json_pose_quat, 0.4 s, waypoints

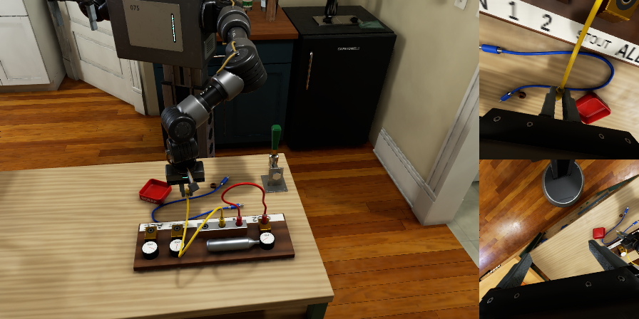R 362 -137 494, 0 0 -100, 0 100 0, 110. L 551 268 66, -17 -8 -98, 44 -90 0, 14. Camera 1327 647 879, -75 -20 -62, -27 96 1
{"right": {"position": [0.362, -0.137, 0.494], "rotation": [0.001, 0.000, -1.000, 0.000], "gripper": 0.110}, "left": {"position": [0.551, 0.268, 0.066], "rotation": [0.022, 0.970, 0.225, -0.092], "gripper": 0.014}}

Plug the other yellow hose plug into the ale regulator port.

{"right": {"rotation": [0.000, -0.005, -1.000, 0.000]}, "left": {"position": [0.614, 0.310, 0.133], "rotation": [-0.022, 0.971, 0.214, 0.107], "gripper": 0.000}}
